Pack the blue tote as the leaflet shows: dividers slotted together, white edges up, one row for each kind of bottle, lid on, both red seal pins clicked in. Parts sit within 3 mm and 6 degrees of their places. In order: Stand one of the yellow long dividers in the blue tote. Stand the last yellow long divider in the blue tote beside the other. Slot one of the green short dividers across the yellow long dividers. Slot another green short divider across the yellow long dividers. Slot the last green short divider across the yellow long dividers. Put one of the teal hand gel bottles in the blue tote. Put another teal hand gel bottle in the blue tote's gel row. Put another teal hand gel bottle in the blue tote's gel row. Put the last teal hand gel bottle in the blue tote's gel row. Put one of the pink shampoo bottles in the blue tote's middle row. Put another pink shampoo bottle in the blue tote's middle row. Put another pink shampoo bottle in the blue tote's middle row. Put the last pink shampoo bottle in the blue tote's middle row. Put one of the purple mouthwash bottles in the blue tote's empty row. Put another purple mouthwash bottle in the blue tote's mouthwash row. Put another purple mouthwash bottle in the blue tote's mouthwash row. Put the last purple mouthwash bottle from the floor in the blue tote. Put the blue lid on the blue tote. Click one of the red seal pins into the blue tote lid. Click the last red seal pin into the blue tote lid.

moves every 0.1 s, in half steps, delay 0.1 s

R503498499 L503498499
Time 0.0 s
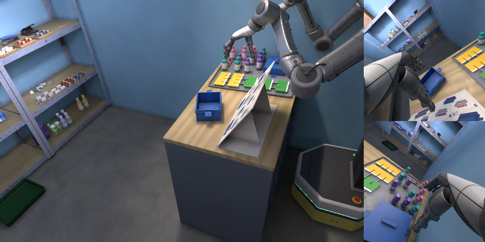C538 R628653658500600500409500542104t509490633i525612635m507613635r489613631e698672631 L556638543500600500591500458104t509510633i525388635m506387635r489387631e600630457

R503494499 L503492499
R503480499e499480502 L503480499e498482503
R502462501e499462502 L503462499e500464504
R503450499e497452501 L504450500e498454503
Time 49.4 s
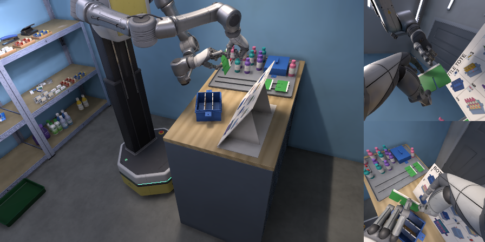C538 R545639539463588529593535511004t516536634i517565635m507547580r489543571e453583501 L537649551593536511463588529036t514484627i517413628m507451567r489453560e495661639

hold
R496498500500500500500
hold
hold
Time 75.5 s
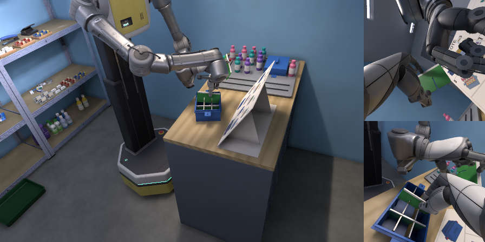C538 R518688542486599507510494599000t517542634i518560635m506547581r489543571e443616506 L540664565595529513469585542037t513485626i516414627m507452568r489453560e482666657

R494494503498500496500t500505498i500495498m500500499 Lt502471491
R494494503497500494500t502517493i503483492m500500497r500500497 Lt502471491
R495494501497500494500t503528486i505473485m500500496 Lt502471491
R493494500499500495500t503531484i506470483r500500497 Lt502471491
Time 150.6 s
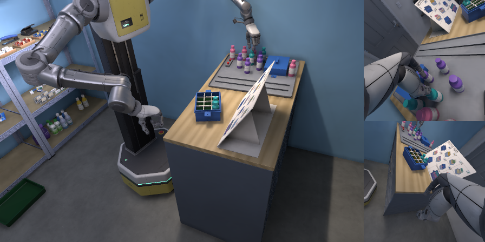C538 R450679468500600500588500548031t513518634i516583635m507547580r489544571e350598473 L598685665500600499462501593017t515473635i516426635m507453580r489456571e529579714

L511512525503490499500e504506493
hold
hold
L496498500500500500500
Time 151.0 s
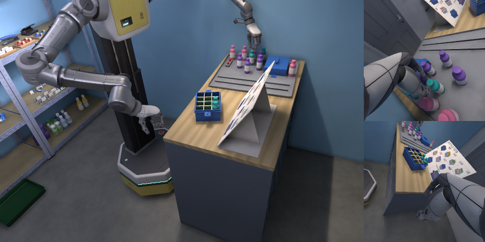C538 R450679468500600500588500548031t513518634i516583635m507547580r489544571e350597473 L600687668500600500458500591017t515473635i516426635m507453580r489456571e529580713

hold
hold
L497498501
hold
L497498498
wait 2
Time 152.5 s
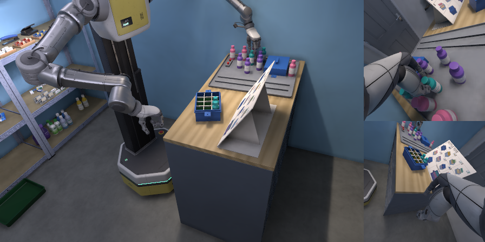C538 R450679468500600500588500548031t513518634i516583635m507547580r489544571e350597473 L599694668500600500458500591011t516468635i516429636m507453580r489456571e529586712

Lt501495500i501506500
Lt500498499i500502499
Lt501489497i502511497m500500499r500500498
Lt502480493i503519493m500500497r500500497
L497494501t503474490i504525490r500500497
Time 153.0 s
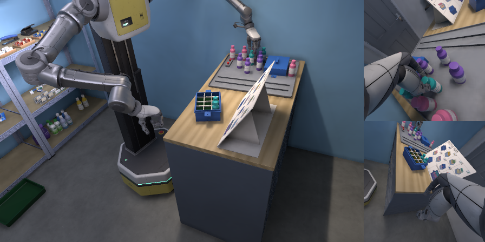C538 R450679468500600500588500548031t513518634i516583635m507547580r489544571e350597473 L599694668500600500458500591007t516465634i517432635m507453579r489456570e529586712

L497470501500504500500t503475490m500500496r500500497
L497442498500512500500t502475490i504525490m500500497r500500497
L491412495500518500500t502475491m500500497r500500497
L482396487500524500500t502475491m500500497r500500497e495432509
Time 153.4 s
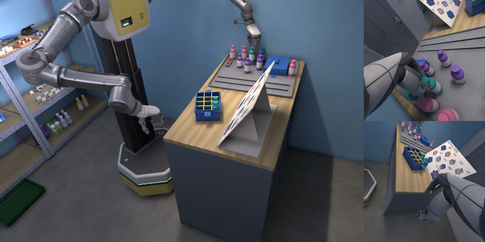C538 R450679468500600500588500548031t513518634i516583635m507547580r489544571e350597473 L599683668500600500465500594006t516465634i516432635m507453575r489456566e528578714

L467396474500530500500t502475491m500500497r500499497e493428508
L450410455499532502500t502475491m500500497r500499497e493438505
L431438440499532502500t502475491m500500497r500499497e492448502
L421462429499530502500t502475491m500500497r500499498
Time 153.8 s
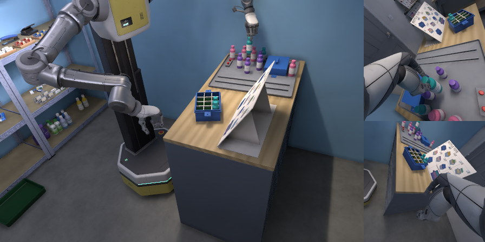C538 R450679468500600500588500548031t513518634i516583635m507547580r489544571e350597473 L589665659501600500487500599006t516465634i516432635m507453571r489455562e526563716

L417482424499528502500t502475491m500499497r500499498
L417494420499524502500t502475491r500498499
L418500418499524502500t502475490m500499499
L420502415499524502500t502475490
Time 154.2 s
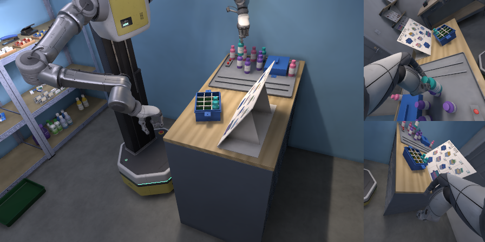C538 R450679468500600500588500548031t513518634i516583635m507547580r489544571e350597473 L572663642500600500506500600007t516465634i516432635m507452568r489453560e526561715

L423500412498524499500t502475490
L424500411498524499500t502475491
L428500408499524502500t502475491
L434502407499524502500t502475491
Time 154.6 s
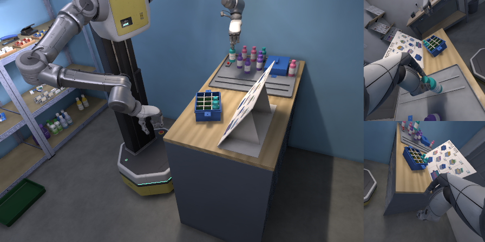C538 R450679468500600500588500548031t513518634i516583635m507547580r489544571e350597473 L556664622500600500524500597007t516465634i516432635m507452568r489453560e530567712

L437502404498524499500t502475491e536552458
L441500402498524499500t502475490
L444500401500526500500t502475490
L447502400499524502500t502475490
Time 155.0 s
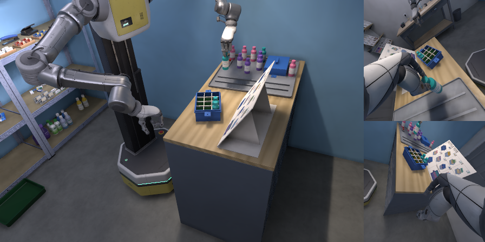C538 R450679468500600500588500548031t513518634i516583635m507547580r489544571e350597473 L544665601500600501542499591007t516464634i516432635m507452568r489453560e538580701

L450500398497524501500t502475491
L454500395498524499500t502476491
L459500394498524499500t502476491
L460500392500524500500t502475490e528546387
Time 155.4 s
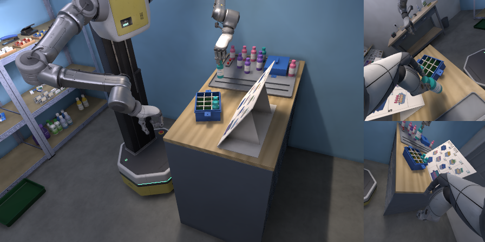C538 R450679468500600500588500548031t513518634i516583635m507547580r489544571e350597473 L534665578500600500557500582007t516465634i516432635m507452568r489453560e545593682

L464500394500524500500t502475491e522538381
L467502396498522499500t502475491e514534383
L470508407498520499500t502475491
L473514422498520499500t502475490
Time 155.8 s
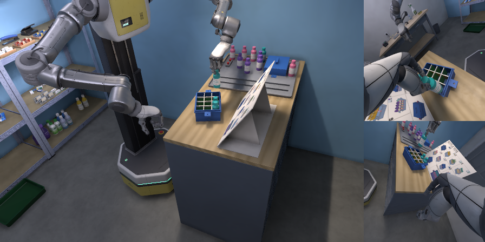C538 R450679468500600500588500548031t513518634i516583635m507547580r489544571e350597473 L527667556500600501571500571007t516465634i516432635m507452568r489453560e548600657

L481520448498518499500t502475490
L491524472498512499500t502475490
L496518491498506499500t502475491
Lt502476491
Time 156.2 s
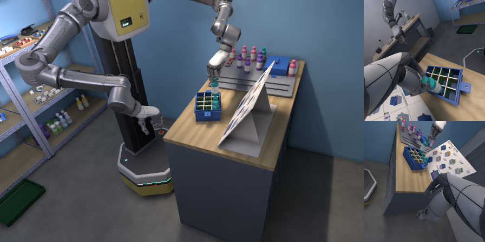C538 R450679468500600500588500548031t513518634i516583635m507547580r489544571e350597473 L525672547500600500577500564007t516464634i516432635m507452568r489453560e547605647

Lt502476491
Lt502475491
Lt502475491
Lt502475491
L501498503t502475490
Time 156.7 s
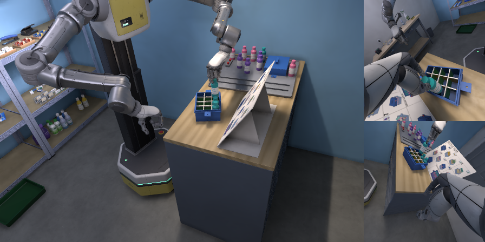C538 R450679468500600500588500548031t513518634i516583635m507547580r489544571e350597473 L525672547500600500577500564007t516465634i516432635m507452568r489453560e547605647

L501498505t502475490
Lt502475490
Lt501476491
Lt501476491
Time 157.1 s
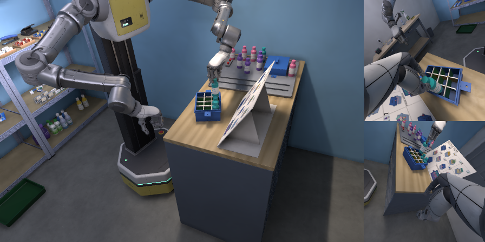C538 R450679468500600500588500548031t513518634i516583635m507547580r489544571e350597473 L525672548500600500577500564007t516465634i516432635m507452568r489453560e547605647

Lt501476491
L499502502t501476491
L501510503499500502500t501476491
L502518504t501476491
L501520503499500502500t501476491
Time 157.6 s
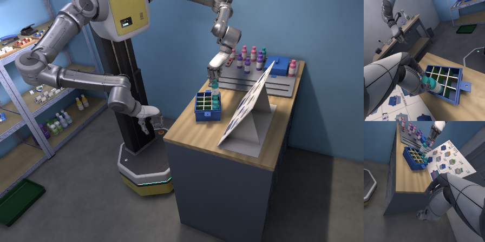C538 R450679468500600500588500548031t513518634i516583635m507547580r489544571e350597473 L525674548499600500577501564007t516465634i516432635m507452568r489453560e546606647

L501522503t501476491
L499522502t501476491
L498530503t501476491
L498540503t501476491
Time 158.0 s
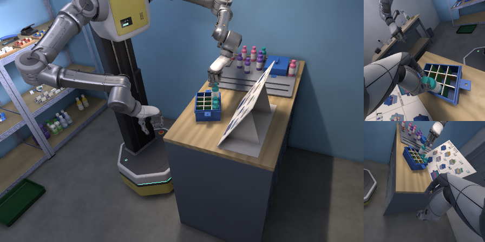C538 R450679468500600500588500548031t513518634i516583635m507547580r489544571e350597473 L525680548499600499577501564007t516465634i516432635m507452568r489453560e545609647

L499546502t501476491
L499548502t501476491
L500544504t501476491
L500534504t501476491e493512492
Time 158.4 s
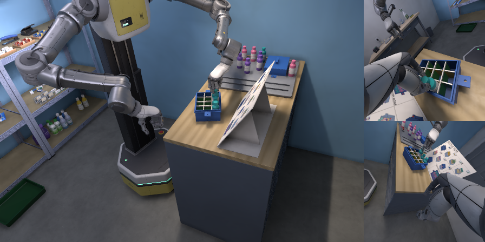C538 R450679468500600500588500548031t513518634i516583635m507547580r489544571e350597473 L525691548499600500577501564007t516465634i516432635m507452568r489453560e542615645

L499520502t501476491
L499508502t501476491
Lt500487496i502513496
Lt500500501i500501500
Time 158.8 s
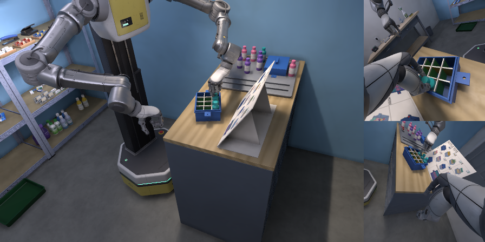C538 R450679468500600500588500548031t513518634i516583635m507547580r489544571e350597473 L525694548499600499577501564008t516465634i516432635m507452568r489453560e542616645

L501496503t500501500i500499500
hold
Lt500500499i500499500
hold
Lt499505500i500496500m500500501
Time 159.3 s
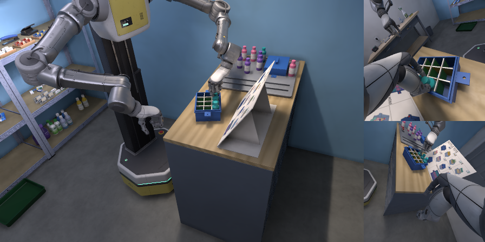C538 R450679468500600500588500548031t513518634i516583635m507547580r489544571e350597473 L525694548499600499577501564011t516467634i516429636m507452568r489453560e542616645

Lt499506500i500495500m500500502r500502505
Lt499505500m500501508r500503507
Li500499500m500502508r500503507
L498486503500496500500i500501500m500501508r500501506
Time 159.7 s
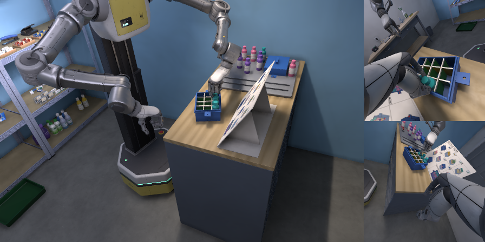C538 R450679468500600500588500548031t513518634i516583635m507547580r489544571e350597473 L525693548499600499577501564018t515473634i516425636m507453575r489456567e542616645

L500466504500488500500i500502500m499500505
L506448513500478500500r500500503
L516438525500470500500
L525444540497464501500
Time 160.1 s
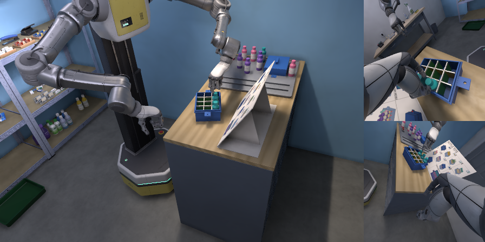C538 R450679468500600500588500548031t513518634i516583635m507547580r489544571e350597473 L527684550499600500567501575017t515473634i516426636m506453579r489457571e544611652

L536460553497462501500
L546480568500462500500m500500501
L557494577500464500500
L562502584500464500500
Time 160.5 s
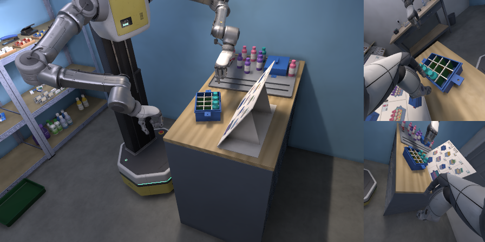C538 R450679468500600500588500548031t513518634i516583635m507547580r489544571e350597473 L537678563500600499543501590017t515473634i516426636m506454580r489457571e544606670

L561502586500462500500
L560504588500462500500
L560504588500464500500
L561504586500464500500
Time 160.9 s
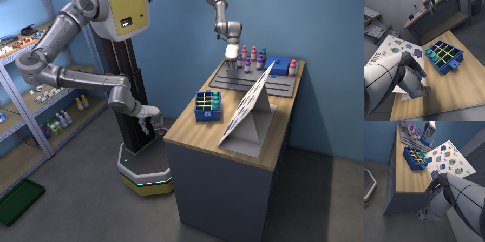C538 R450679468500600500588500548031t513518634i516583635m507547580r489544571e350597473 L551679582500600499517501599017t515473634i516426636m507454580r489457571e540601688

L562504584500462500500e481472558
L562504584500462500500
L561504586501464498500
L561504586501464498500
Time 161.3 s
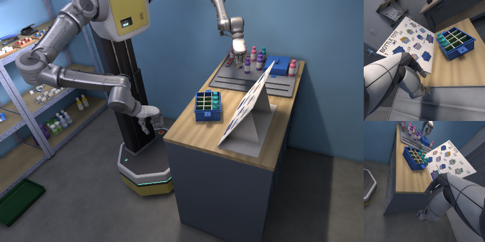C538 R450679468500600500588500548031t513518634i516583635m507547580r489544571e350597473 L564680600500600499489501599017t515473634i516426636m507454580r489457571e535595701

L561504586500462500500
L561504586500462500500
L560504585501464498500
L560504585503464499500
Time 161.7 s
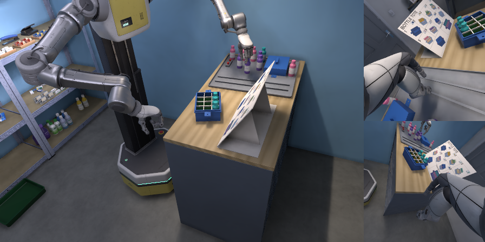C538 R450679468500600500588500548031t513518634i516583635m507547580r489544571e350597473 L578681618500600499462501592017t515473634i516426636m507454580r489457571e529591710

L560502585501462498500
L562502584501462498500
L561504583501462498500
L561504583501462498500
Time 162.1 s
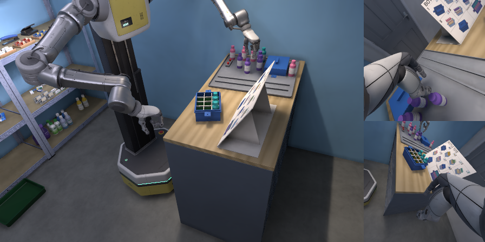C538 R450679468500600500588500548031t513518634i516583635m507547580r489544571e350597473 L592682636500600499437500578017t515473634i516426636m507454580r489457571e525590715

L560502585501464498500
L561502583501464498500
L561504583501462498500
L561504583501462498500
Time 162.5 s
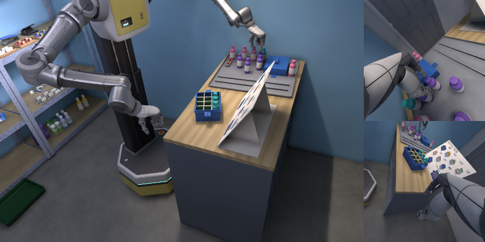C538 R450679468500600500588500548031t513518634i516583635m507547580r489544571e350597473 L605683654500600499418500558017t515473634i516426636m507454580r489457571e523592718

L561504583501462498500
L554506575503466499500
L545508563503470499500
L533510547501474498500
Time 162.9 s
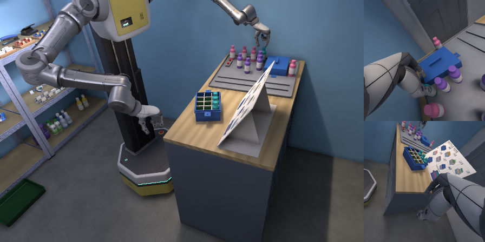C538 R450679468500600500588500548031t513518634i516583635m507547580r489544571e350597473 L618685671500600500406500535017t515473634i516426636m507454580r489457571e523596717

L520514530501480498500
L508512514501488498500
L502504504
hold
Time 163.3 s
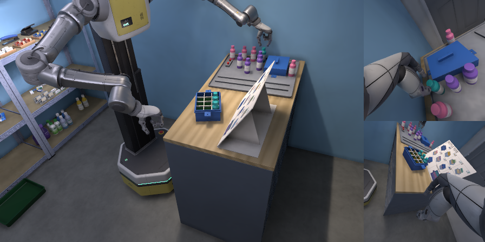C538 R450679468500600500588500548031t513518634i516583635m507547580r489544571e350597473 L621687675500600499403500526017t515473634i516426636m507454580r489457571e523600715

hold
hold
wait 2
L494498499
hold
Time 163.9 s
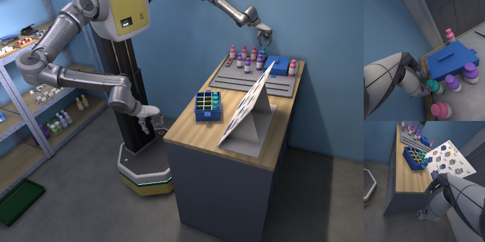C538 R450679468500600500588500548031t513518634i516583635m507547580r489544571e350597473 L621687675501600500403501526017t515473634i516426636m507454580r489457571e522600715

hold
L498496499
hold
L496500500
L496510500
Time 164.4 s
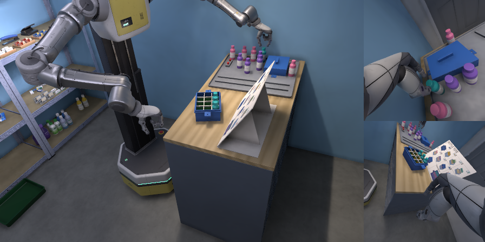C538 R450679468500600500588500548031t513518634i516583635m507547580r489544571e350597473 L621687675501600500403501526017t515473634i516426636m507454580r489457571e522600715

L496522500
L497526501
L497524498500500500500t500499500i500503500
L498514499t501496500i500506500
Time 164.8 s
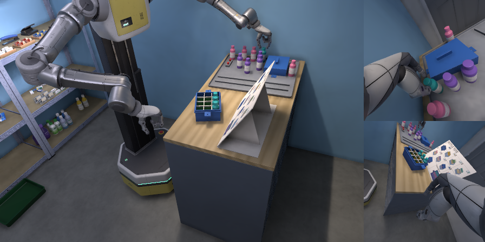C538 R450679468500600500588500548031t513518634i516583635m507547580r489544571e350597473 L620692675500600500403500526017t515473634i516426636m507454580r489457571e522604714

Li500506500
L496500500500500500500t501496500i500506499
L496498500t501496500i501507499
Li500501500
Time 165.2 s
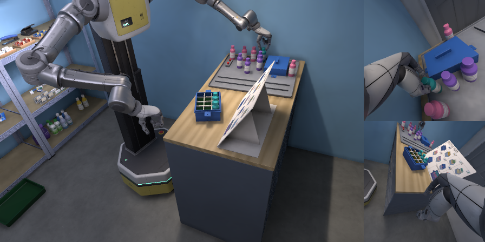C538 R450679468500600500588500548031t513518634i516583635m507547580r489544571e350597473 L620694675500600500403500526010t515469634i517432636m507453580r489457571e522605713

Lt500492498i501509498m500500499r500500499
Lt502483495i503518494m500500497r500500497
L497494501t502476491i504526489m500500496
L497470501500502500500t502477491r500500497
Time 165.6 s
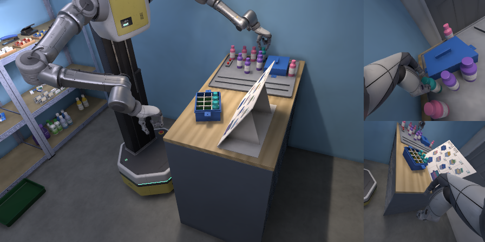C538 R450679468500600500588500548031t513518634i516583635m507547580r489544571e350597473 L620694674500600500403500526008t516467634i517434636m507453578r489456569e522605713

L497442501500506500500t502475491i505526489m500500497r500500497
L497412501500508500500t503475491i505525490m500500497r500500497
L494394499500510500500t502475491m500500497r500500497e510404519
L485388487500512500500t503475491m500500497r500499497
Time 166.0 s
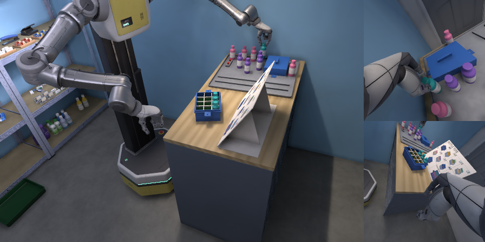C538 R450679468500600500588500548031t513518634i516583635m507547580r489544571e350597473 L620680675500600500405500530007t516467634i520435635m507453574r489456566e523590718

L472398468500514500500t502475491m500500497r500499497
L451428444499514502500t503475491m500500497r500499497
L434462425499512502500t503475491i499525489m500500497
L427486414499512502500
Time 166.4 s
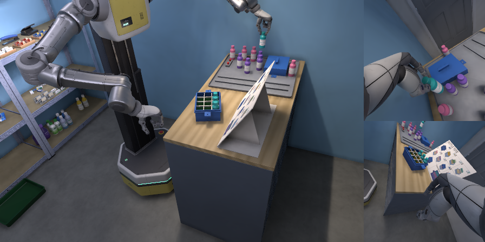C538 R450679468500600500588500548031t513518634i516583635m507547580r489544571e350597473 L613663666501600500408501539007t516467634i522435636m507453571r489455562e522576721

L426496412499512502500t504475491m500499498r500499499
L426502412499510502500
L426502412499510502500
L424502411499512502500
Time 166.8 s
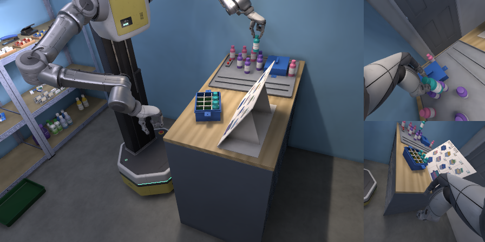C538 R450679468500600500588500548031t513518634i516583635m507547580r489544571e350597473 L598662647500600500411500546008t516467634i519435635m507452568r489454561e521581722

L426502412500512500500
L426502412500512500500
L425502413499512502500e515548474
L425500413499510502500e518548469
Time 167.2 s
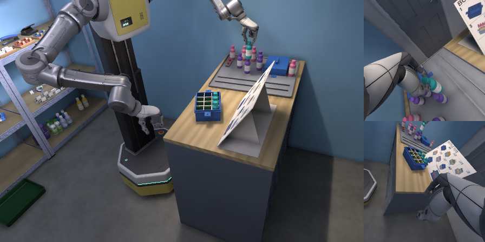C538 R450679468500600500588500548031t513518634i516583635m507547580r489544571e350597473 L583663628501600501416500554008t516467634i519435635m507452568r489454561e523591718

L428502413499510502500
L428502413499512502500
L427502414500512500500
L425502413500512500500
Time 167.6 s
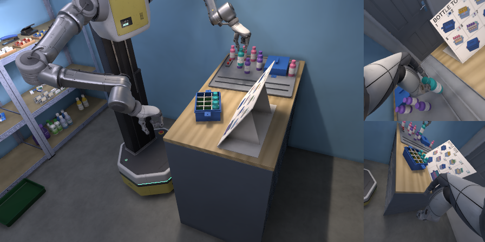C538 R450679468500600500588500548031t513518634i516583635m507547580r489544571e350597473 L567664609500600500420500560008t516467634i519435635m507452568r489454561e526604709

L426502412499512502500t506474491m500499499r500499499
L428502413499510502500t506474491
L428502413499510502500t506474491e516558419
L427500414498512499500t507474491i502525490e514554416
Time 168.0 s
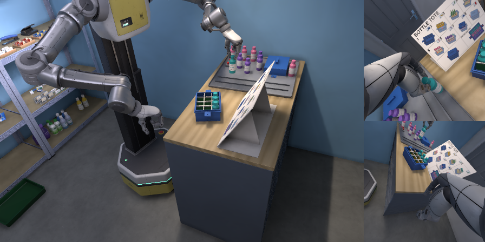C538 R450679468500600500588500548031t513518634i516583635m507547580r489544571e350597473 L552665589500600500425500566008t516467634i519435635m507451567r489453560e530618694

L427500414498512499500t507475491e510552411
L429504415500510500500t507475491e506550405
L430504416499510502500t507475491
L437510425499510502500t507475491
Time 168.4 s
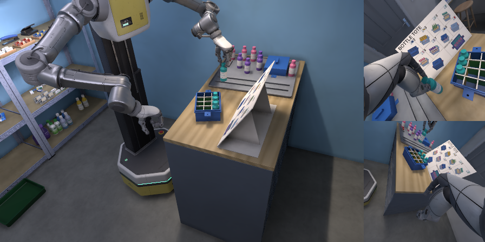C538 R450679468500600500588500548031t513518634i516583635m507547580r489544571e350597473 L536666570500600500431500572008t516466634i518434636m507451567r489453560e531629674

L446516437500510500500t507475491
L464522459500508500500t507475491
L478526478500506500500t507475491
L490518494497504501500t507475491
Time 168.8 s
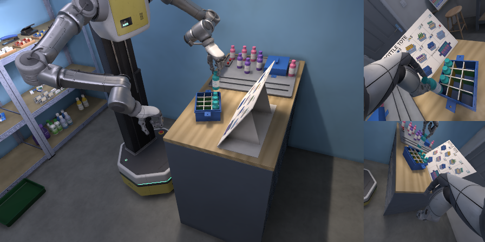C538 R450679468500600500588500548031t513518634i516583635m507547580r489544571e350597473 L526670558500600501436499576008t516466634i518434636m507451567r489453560e528635663

L496506502497502501500t507475491
Lt507475491
L501496503t507475491
Lt507475491
